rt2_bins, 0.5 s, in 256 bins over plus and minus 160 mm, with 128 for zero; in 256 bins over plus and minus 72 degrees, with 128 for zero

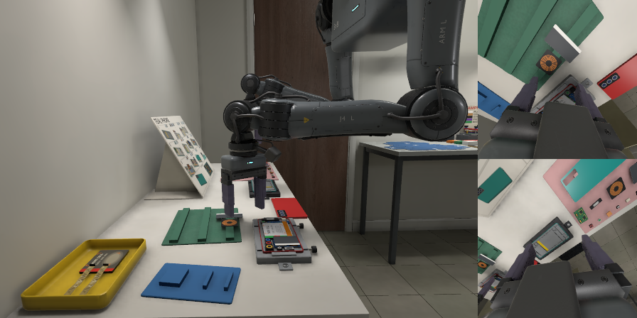R 329 -250 163, 0 -1 -100, -50 -87 1, 94. L 367 156 56, 0 0 -100, -85 -53 0, 75. Base. Camera 377 775 273, 0 -99 -17, -100 0 -3

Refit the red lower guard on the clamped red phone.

0 128 128 128 128 128 128 0 157 86 118 128 128 81 53 128 128 128
